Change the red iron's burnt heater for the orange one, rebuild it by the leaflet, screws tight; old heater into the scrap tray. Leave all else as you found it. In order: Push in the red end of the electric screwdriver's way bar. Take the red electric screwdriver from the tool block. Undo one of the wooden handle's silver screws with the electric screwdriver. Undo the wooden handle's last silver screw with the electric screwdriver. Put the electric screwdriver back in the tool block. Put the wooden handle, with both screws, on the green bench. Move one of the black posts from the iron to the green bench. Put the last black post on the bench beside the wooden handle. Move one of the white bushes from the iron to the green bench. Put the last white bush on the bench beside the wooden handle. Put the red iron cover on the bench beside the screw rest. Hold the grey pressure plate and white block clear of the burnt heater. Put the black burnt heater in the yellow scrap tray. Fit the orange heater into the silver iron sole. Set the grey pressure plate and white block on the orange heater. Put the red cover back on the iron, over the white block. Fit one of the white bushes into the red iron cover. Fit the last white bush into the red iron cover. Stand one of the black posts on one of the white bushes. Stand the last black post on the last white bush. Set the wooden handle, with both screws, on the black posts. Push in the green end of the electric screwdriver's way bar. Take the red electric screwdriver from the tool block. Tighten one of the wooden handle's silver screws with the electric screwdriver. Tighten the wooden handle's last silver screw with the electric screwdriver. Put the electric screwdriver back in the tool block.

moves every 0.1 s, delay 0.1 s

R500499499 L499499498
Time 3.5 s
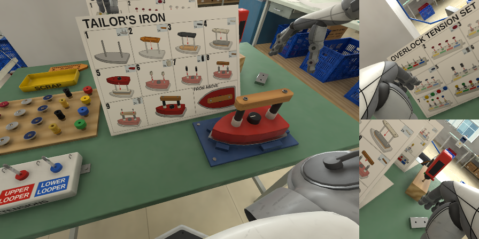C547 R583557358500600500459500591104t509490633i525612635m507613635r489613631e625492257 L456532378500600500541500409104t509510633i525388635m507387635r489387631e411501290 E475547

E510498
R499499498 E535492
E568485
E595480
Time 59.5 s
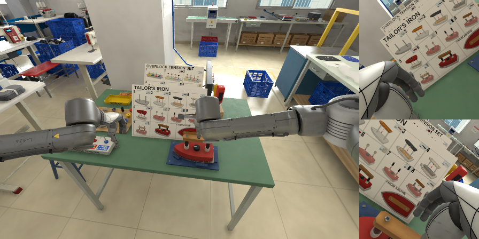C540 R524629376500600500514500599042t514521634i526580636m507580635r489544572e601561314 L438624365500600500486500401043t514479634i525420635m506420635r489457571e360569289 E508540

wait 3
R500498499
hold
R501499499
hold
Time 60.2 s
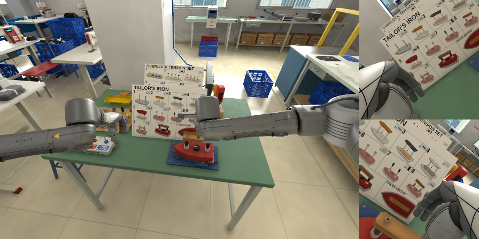C540 R523629377500600500514500599042t514521634i526580636m507580635r489544572e600561314 L438624365500600500486500401043t514479634i525420635m506420635r489457571e360569289 E508540

hold
R501507499
R501516498e496508501
R501520498
R501519499500500500500t500501500i500498500m500498500
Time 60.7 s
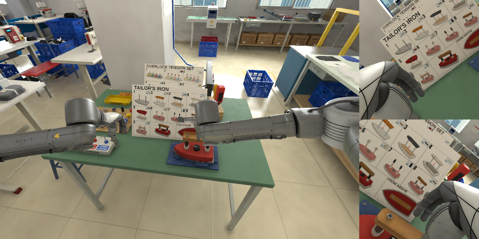C540 R523633377500600500514500599042t514521634i526580636m507580635r489544572e600562314 L438624365500600500486500401043t514479634i525420635m506420635r489457571e360569289 E508540

R502517498t501504500i500495500m500495500
R501512498i500495500m500495500
R501506498t501504500i500494500m500495500
Rt501503500i500494500m500495500
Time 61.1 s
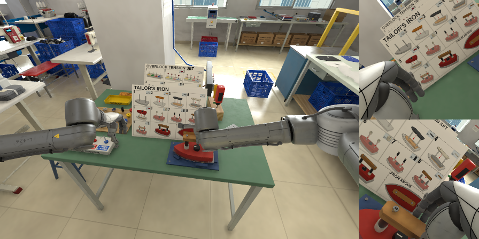C540 R524640376500600500514500599033t514525634i526574636m507574635r489544572e599568313 L438624365500600500486500401043t514479634i525420635m506420635r489457571e360569289 E508540

Rt500503500i500494500m500495500
Rt500503501i500494500m500495500
Rt501503501i500499500m500495500
Rt500501500m500500499
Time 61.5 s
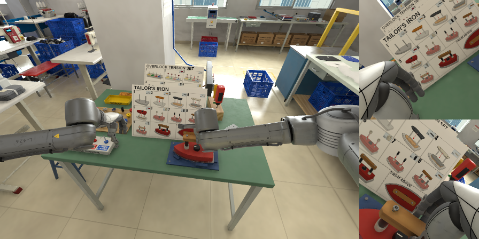C540 R524640376500600500514500599026t515528635i526570636m507570636r489544572e599568313 L438624365500600500486500401043t514479634i525420635m506420635r489457571e360569288 E508540

R500499498t501515496i499490497m499493497r500500498
Rt503530489i497482494m499485493r500500497
Rt505540482i496476491m499479490r500500497
Rt504539483m499480491r500500497
Rt504539483i497476491m499479491r500500497
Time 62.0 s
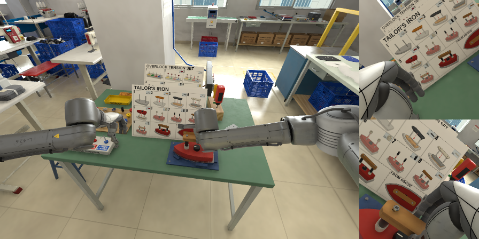C540 R524640376500600500514500599022t515531634i525569636m507569635r489544568e599568313 L438624365500600500486500401043t514479634i525420635m506420635r489457571e360569288 E508540

R501498499t504539483r500500497
R501496499t504539482r500501497
R500495498t504539482r500501497
R500495498t504540482r500501497
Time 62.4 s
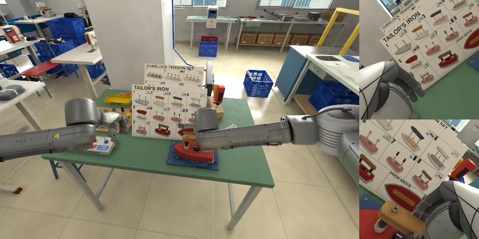C540 R524640376500600500514500599022t515531634i526568636m509569635r489545564e599567313 L438624365500600500486500401043t514479634i525420635m506420635r489457571e360569288 E508540

R500495498t504539482r500501497
Rt505539482
R500497498t505539482r500501498
R500496498t505539482
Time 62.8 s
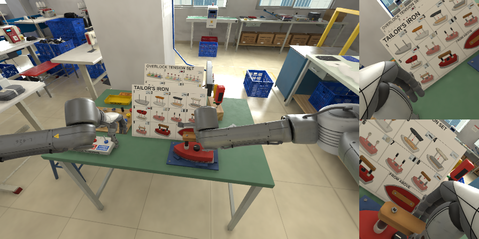C540 R524639376500600500515500599022t515531634i527568636m509569635r489546561e599567313 L438624365500600500486500401043t514479634i525420635m506420635r489457571e360569288 E508540

Rt505539482
R501497498t505539482
R501497498t505539482m496479490
R500496498t505539482
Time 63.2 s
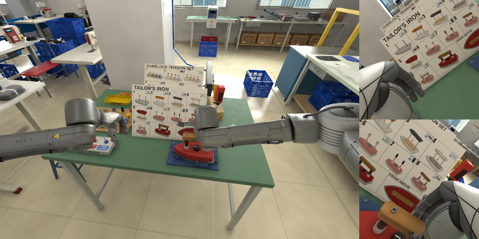C540 R524638376500600500514500599022t515531634i527568636m509569635r489546560e599566313 L438624365500600500486500401043t514479634i525420635m506420635r489457571e360569288 E508540

Rt505539482
R502497499t505540482m500480490
Rt505540482
R501498499t505540482
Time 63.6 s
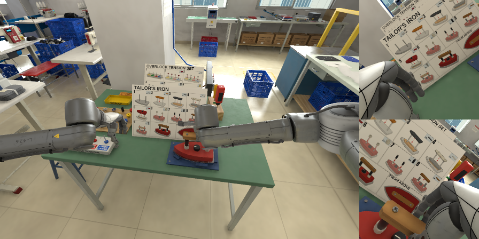C540 R524637376500600500514500599022t515530634i526568636m504568635r489546560e599566313 L438624365500600500486500401043t514479634i525420635m506420635r489457571e360569289 E508540

Rt505540482
Rt505540482
Rt504540482
R501498499t504538483i496478491m501482491 L502499499t500498500i500501500m500502500
R501494499t503534486i497480492m502483492 L511500501t501495500i500504500m500505500
R502490499t502532488i497481493m501485493 L522501503
R502485499t502530489i497482494m500486494 L535502505t500501500i500501500m501500500
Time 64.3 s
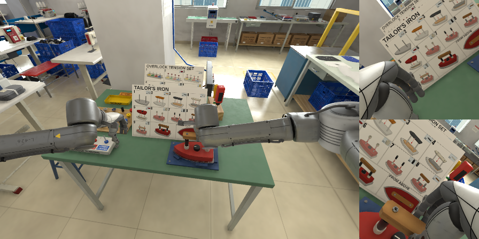C540 R524635377500600500514500599022t515530634i526568636m507568635r489546560e600565313 L441624366500600500486500401036t514475634i525422635m506424635r489457571e363572292 E508540

R503482499t502529489i497484494e503486500 L544503507t500494499i500502500m500503499r500500499
R509485497t502528490m500487494 L549504508t500500501i500500501m500501500r501500500
R517490496t501527491 L552503508t500497500i500501500m500502500
R529494495t501527491i498485495m499488495 L553503507t501488497i499507498m500506498r500500498
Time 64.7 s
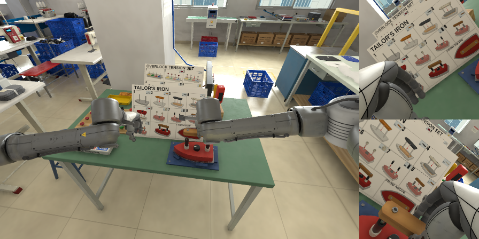C540 R525630376500600500514500599022t515530634i526568636m507568635r489546560e602560313 L457626368500600500486500401031t515472634i525424635m507426635r489457571e373580303 E508540

R538498493t501527491m499488495 L553504508t500501500i500501500m500499500r499500500e544515533
R545499492t501527491e532495481 L553504508
R548500492t501527491e533494478 L552504508r500500501
R548501492t501526491i497486495e532496477 L552505508
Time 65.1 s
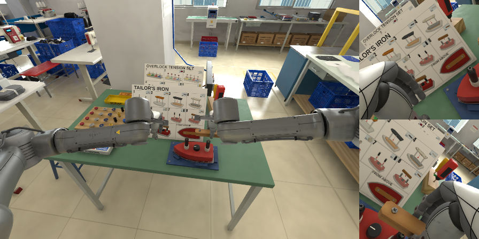C540 R542629373500600500514500599022t515529634i526567636m507568635r489546560e617558303 L482629373500600499486499401031t515473634i525425635m507425635r489457571e397589319 E508540

R546505492t501526491e530499475 L551506508
R542513493t501526491e525505477 L546505507
R536520494t501526491e520508480 L540504507
R530533494t501526491e513518485 L530506504
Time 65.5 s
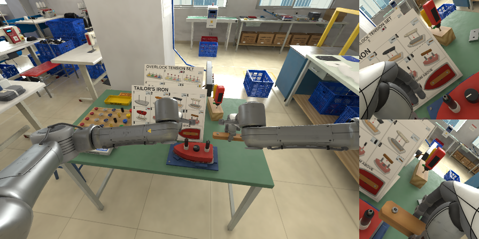C540 R561634371500600500514500599022t515529634i525567636m507568635r489546560e629560293 L503632377499600499486499401033t515474634i525425636m507425635r489457571e416593327 E508540

R524536496t501526491m499489495e508521489 L520502503
R520537496t501526491e505523491 L509500501
R516533496t501526491e503521493
R511524496t501526491e501514496
